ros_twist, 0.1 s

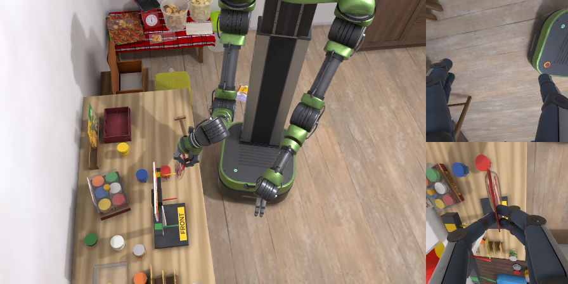R 600 -346 287, 2 -20 -98, -21 96 -20, 0, tips 0 -7 146, 12 7 147, -12 9 146. L 566 -19 -14, 0 0 -100, -100 0 0, 126, tips 0 75 145, 12 -74 147, -12 -74 147. Base. Camera 1348 -169 1561, -56 -5 -83, -13 99 3

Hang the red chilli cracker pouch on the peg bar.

right_twist: {linear: {x: 0.211, y: 0.052, z: -0.028}, angular: {x: 0.00, y: -0.01, z: -0.08}}
right_gripper: {position: 0.000}
right_thumb: {thumb_x: 0.000, thumb_y: 0.000, thumb_z: 0.000}
right_index: {index_x: 0.000, index_y: 0.000, index_z: 0.000}
right_middle: {middle_x: 0.000, middle_y: 0.000, middle_z: 0.000}
left_twist: {linear: {x: 0.000, y: 0.000, z: 0.000}, angular: {x: 0.00, y: 0.00, z: 0.00}}
left_gripper: {position: 0.126}
left_thumb: {thumb_x: 0.000, thumb_y: 0.000, thumb_z: 0.000}
left_index: {index_x: 0.000, index_y: 0.000, index_z: 0.000}
left_middle: {middle_x: 0.000, middle_y: 0.000, middle_z: 0.000}
cmd_vel: {linear: {x: 0.000, y: 0.000}, angular: {z: 0.00}}
